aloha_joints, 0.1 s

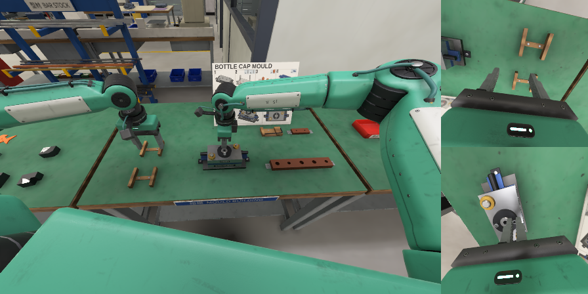R joints 101 8 -105 95 -80 76 -15, 524 70 91, -1 0 -100, 99 15 -1, 8. L joints 110 71 -108 130 96 -88 70, 429 327 137, -1 0 -100, -22 98 1, 67. Torso joints 607. Camera 131 16 544, 63 11 -77, 17 -98 0
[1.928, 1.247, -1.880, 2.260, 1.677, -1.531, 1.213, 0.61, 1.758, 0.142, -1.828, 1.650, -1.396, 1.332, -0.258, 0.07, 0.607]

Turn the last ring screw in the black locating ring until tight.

[1.928, 1.247, -1.880, 2.260, 1.677, -1.531, 1.213, 0.61, 1.785, 0.135, -1.863, 1.651, -1.371, 1.297, 0.253, 0.00, 0.607]
